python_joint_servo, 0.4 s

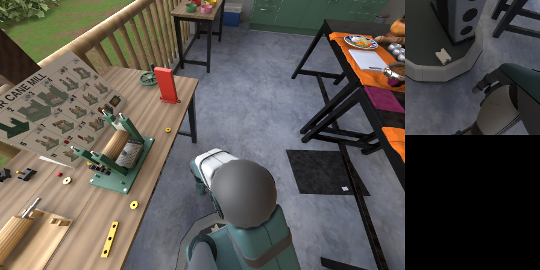R joints -94 43 114 33 -107, 67 385 563, 57 7 -82, -73 -40 -55, 53, tips 15 0 124, 15 93 126, 6 44 74. Torso joints 399. Base. Head 68 57. Camera -34 238 1337, 20 50 -84, 93 -37 0
arm.servo_j([-1.649, 0.747, 1.995, 0.584, -1.872])
arm.gripper.move(0.053)
arm.move_thumb(0.015, 0.000, 0.124)
arm.move_index(0.015, 0.093, 0.126)
arm.move_middle(0.006, 0.044, 0.074)
torso.move(0.399)
base.move(0.000, 0.000, 0.000)
head.move(1.193, 1.000)

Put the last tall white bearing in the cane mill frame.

arm.servo_j([-1.692, 0.839, 2.000, 0.597, -2.114])
arm.gripper.move(0.054)
arm.move_middle(0.006, 0.044, 0.075)
